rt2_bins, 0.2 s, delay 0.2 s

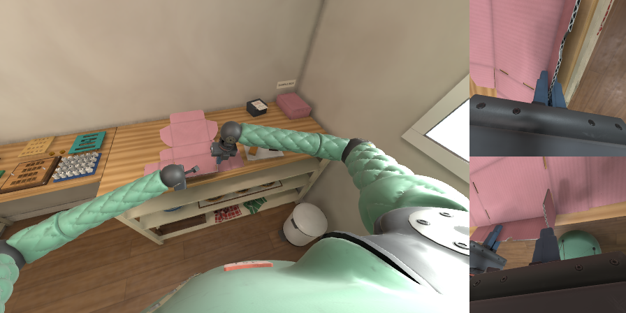R 625 -69 111, 15 29 -95, 0 -96 -29, 0. L 624 121 29, 50 -1 -87, -87 1 -50, 3. Base. Head -15 49. Camera 138 -20 711, 63 -17 -76, -26 -97 0

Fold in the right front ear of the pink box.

0 120 106 117 108 95 124 255 129 128 133 128 128 128 255 128 128 128 128 128
